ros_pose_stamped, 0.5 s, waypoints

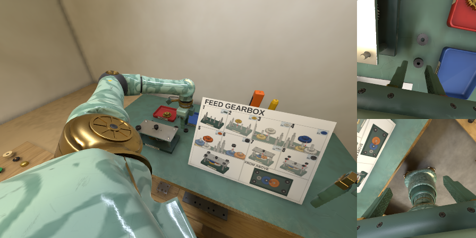R 411 -26 249, 0 0 -100, 0 -100 0, 110. L 411 530 61, -1 0 -100, 80 59 -1, 38. Base. Head 62 39. Camera 132 76 523, 37 69 -63, 88 -47 0
right_pose: {position: {x: 0.4112, y: -0.0263, z: 0.2489}, orientation: {x: 1.000, y: 0.000, z: 0.000, w: 0.000}}
right_gripper: {position: 0.1100}
left_pose: {position: {x: 0.4111, y: 0.5301, z: 0.0608}, orientation: {x: -0.450, y: -0.893, z: 0.001, w: 0.004}}
left_gripper: {position: 0.0381}
base: {forward: 0.0000, left: 0.0000, turn_left: 0.000}
head: {pan: 1.082, tilt: 0.677}

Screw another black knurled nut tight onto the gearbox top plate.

right_pose: {position: {x: 0.4107, y: -0.0264, z: 0.2491}, orientation: {x: 1.000, y: 0.000, z: 0.000, w: 0.000}}
left_pose: {position: {x: 0.4208, y: 0.5288, z: 0.0416}, orientation: {x: -0.391, y: -0.920, z: -0.003, w: 0.003}}
base: {forward: -0.0001, left: 0.0000, turn_left: 0.000}
